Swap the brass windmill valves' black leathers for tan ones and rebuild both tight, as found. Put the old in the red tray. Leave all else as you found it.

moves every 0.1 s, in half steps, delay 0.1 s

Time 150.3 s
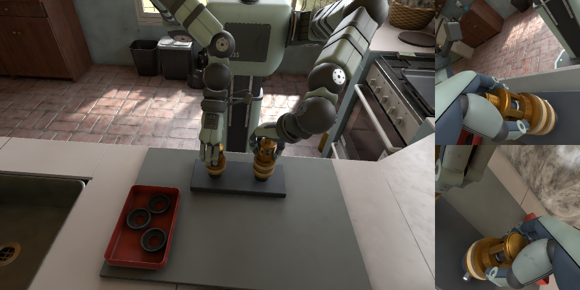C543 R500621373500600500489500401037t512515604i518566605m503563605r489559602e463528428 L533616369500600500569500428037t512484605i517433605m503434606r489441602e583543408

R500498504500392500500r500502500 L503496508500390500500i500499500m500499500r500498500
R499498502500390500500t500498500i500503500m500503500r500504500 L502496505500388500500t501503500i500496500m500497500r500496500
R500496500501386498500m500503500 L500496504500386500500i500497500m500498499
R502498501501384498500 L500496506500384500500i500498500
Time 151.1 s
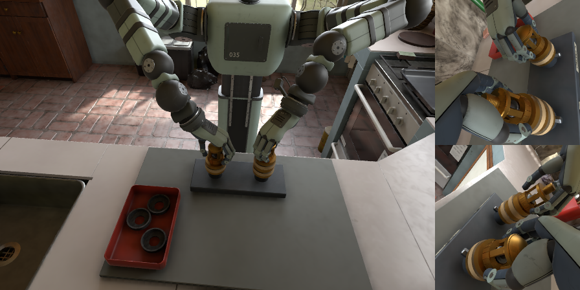C543 R500621373500600499600500491044t513512604i518568605m503568605r489566602e440539428 L533615370500600500570500572044t513488605i517430605m503431605r489434602e611542416

R499500502500390500500t500505500i500495500m500495500r500495500 L496500500498388499500t500495500i500504500m500505500r500505500
R498500504502398501500i500495500 L495498502498396499500i500505500m500505500e374472486
R500500504502434501500t500504500i500500499m500495500r500497500 L497496503498432499500t500496500m500505500r500503500
R501498503500474500500i500498500m501500500r500498500 L498498504500472500500t500501500i500505500m500499500
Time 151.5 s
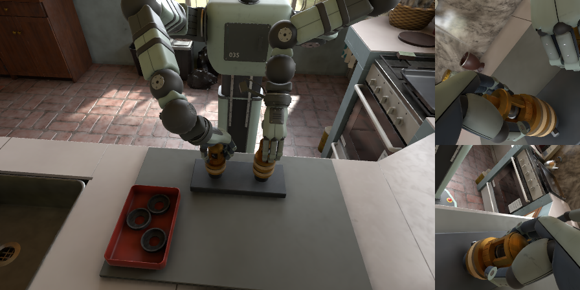C543 R500621372500600500579500561037t513515604i518566606m503564605r489562602e457544419 L532615370500600500503500600037t513485605i518434606m503435606r489438602e590534414

R500498504500494500500t500508498i500494499m501499499 Lt500496499i500502499m500502499r500502500
R500498504500506500500t500510498i500492499m500498499 L500500504500506500500t501489498i500505499m500503499
R500498504500544500500 L503500503500542500500t501487498i500506499m500504499
R500498506500584500500t501510498i500492499m500496499r500498500 L503498503500584500500
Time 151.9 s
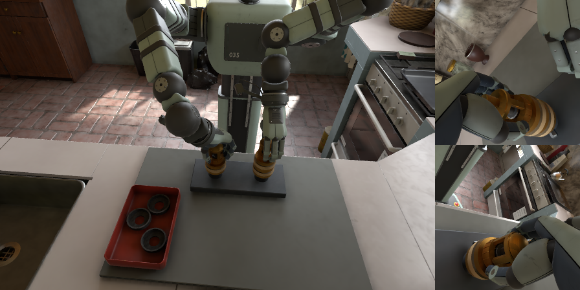C543 R500621372500600500579500562035t513517604i518565605m503563605r489560602e459545418 L532616370500600500502500600035t512483604i518435605m503435605r490440602e586534413

R500496506500606500500e411482541 L505498504500606500500t501488498i500508499m501505499r500501500
R502496505500610500500t503513498i499491499 L505498504500610500500t501487497i499509499
R500496506500614500500t504516497m500496499 L504498502500614500500t501485497i499510499m501506499
R500496506500616500500t504517497i499491499 L504496502499616502500t501485496i499511498
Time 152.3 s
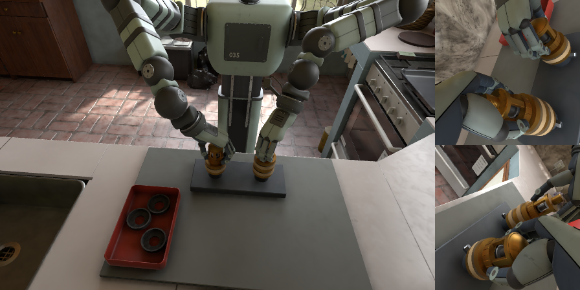C543 R500621372500600500600500492034t511516604i518564605m503562605r489558602e444541426 L533616370501600500568499573034t513482604i518435605m503435605r490441602e607540415

R501498507500616500500e477484525 L504498502499618502500e504530486
R502498505500616500500i499489498 L504498502499618502500t500485496i500511498
R502498505498614499500 L502498501500614500500
R503498503497612501500 L502498501500612500500
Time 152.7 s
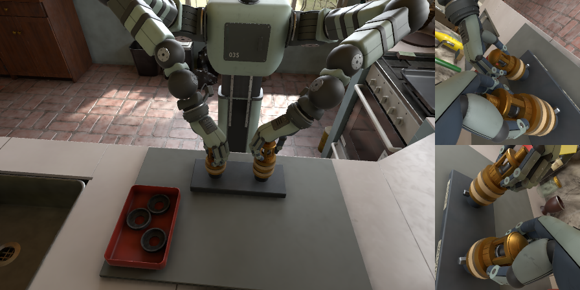C543 R500621373500600501562501421034t512518604i517565605m503563605r489558602e438536432 L533616370500600500600500498034t514482604i518434605m503435605r490441602e609545413

R503500503499612502500 L502500501500610500500
R502500501499612502500t503514497i500490498e623480469 L502500501500610500500t500486497
R502500501497584501500t501507499i500495500m500498500 L502500501500582500500t500493499i500505500m500503500
R502498501497542501500t499500500i500501500m500501500 L502500501500540500500t501500500i500500501m500501500
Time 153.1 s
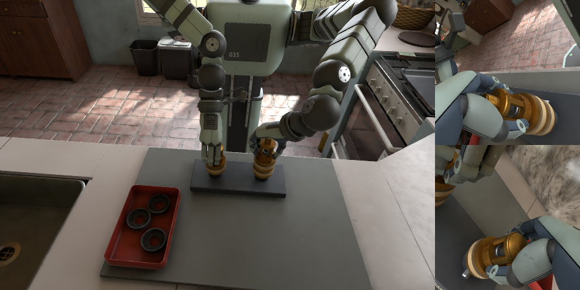C543 R500621373500600501489501401034t513517604i518564605m503562605r489558602e457529428 L533616369500600499570500428034t513482604i518435605m503435605r490441602e588543408

R502498501500486500500r500501500 L503500503500484500500t500501500i500499500m500499500r500499500
R502500501500434500500t500500499i500501500m500502500 L502500505501432498500t500501500
R501498503500402500500t501500500i500501500r500502500e400508526 L501498507501400498500t500501500i500499500m500499500r500498500
R498498504500390500500t500499500i500502500m500502500r500503500 L500494506500390500500t500501500i500499500m500499500r500497500
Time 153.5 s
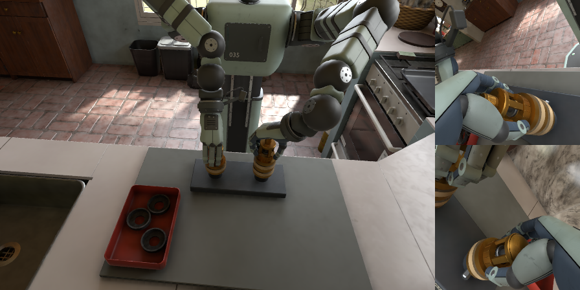C543 R500622373500600501509501400038t513515604i518566606m503565605r489559602e456530428 L533616369500600500583500445038t513483604i518432606m503433606r489440602e589543408

R499496502498388499500t500498500i500504500m500503500r500504500 L500494506500388500500t500503500i500497500m500498500r500497500e602520525
R500498500499386497500i500503500 L500496504500386500500m500498500
R500498500501384498500t500498500i500501500r500503500 L498498504500386500500t500503500i500500499m500499500r500498500
R500498500501382498500t500498500i500498500r500505500 L497498503497386501500t500503500i500502500m500501500r500495500
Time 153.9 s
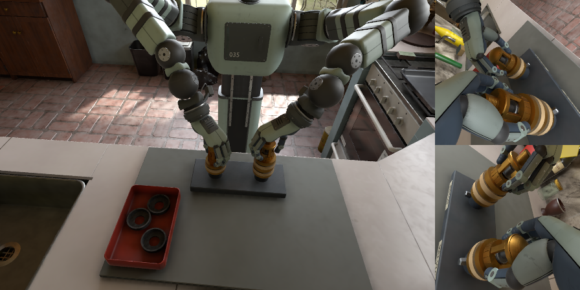C543 R500621373500600500578500437043t513513604i518570606m503567605r489563602e440535432 L533616370501600501597499523043t513486604i518430606m503431606r489437602e610546413

R500498500501384498500i500498500 L497498503497386501500
R499500502500388500500 L497498501500388500500t500502500e444468490
R499500502500390500500t500504500i500498500m501498500r500496500 L497500501500388500500t500497500m500503499r500504500
R499500502500390500500t500505500i500495500m501495500 L496500500500388500500t500495500m500506499
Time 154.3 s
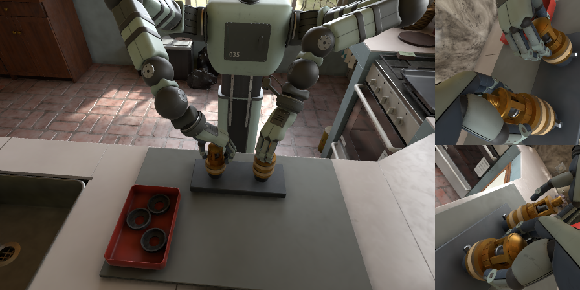C543 R500621373500600500599500515043t513512604i518568606m503568605r489567602e445540425 L533615370500600501551499586044t513488604i518432606m503432606r489433602e607541415

R501500503501402498500t500505500i500495500r500495500 L496498500498402499500r500505500
R500500504500442500500t500504500i500499500m500496500r500497500 L497496503498442499500t500496500m500501500r500503500
R500500504502480501500t500501500i500499499m500501500r500497500 L498498504498478499500t500496500i499503500m500501500
Rt500507499i500495499m500499500 Lt501490498i499507499m500502499
